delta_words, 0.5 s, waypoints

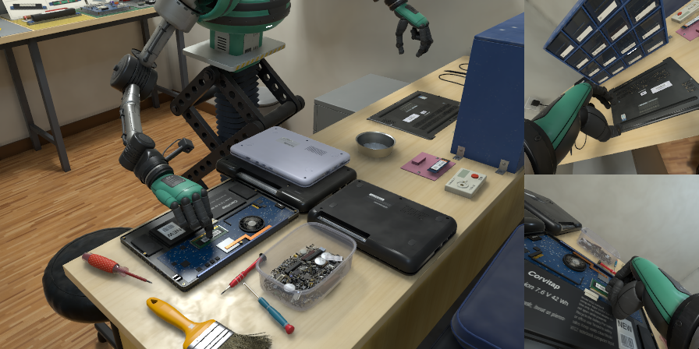R -118 561 722, 36 86 -35, 62 -50 -61, 0, tips 21 44 80, 18 47 124, 6 44 74, -10 40 66, -22 39 60. L 443 422 1425, 2 100 -1, -82 3 58, 40, tips 15 -20 124, 23 -74 125, 6 -74 125, -10 -40 66, -21 -39 60. Base. Camera 584, -1 51 86, 100 2 0

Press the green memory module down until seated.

R left 3 down 2 near 1 tipaway 0t500500500i501493497m500500501r500500500l500500500 L right 0 tipaway 0 open 1t500501500i500500500m500500500r500500500l500500500 B500500501
